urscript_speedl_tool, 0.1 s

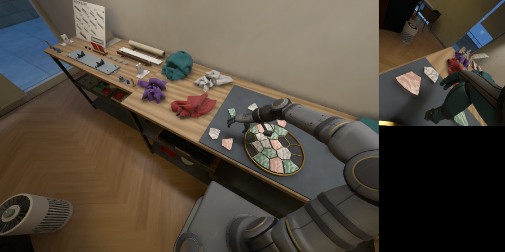R 229 557 371, -3 100 2, -90 -3 44, 60, tips 13 3 105, 18 76 105, 3 76 105. Base. Camera 635, 0 82 57, 100 0 0

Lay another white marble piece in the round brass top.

speedl(in_tool([0.070, 0.211, 0.042, 0.10, 0.04, -0.22]), a=5)
rq_move(63)
set_thumb([0.000, 0.000, 0.000])
set_index([0.000, 0.000, 0.000])
set_middle([0.000, 0.000, 0.000])
set_base([0.000, 0.000, 0.00])
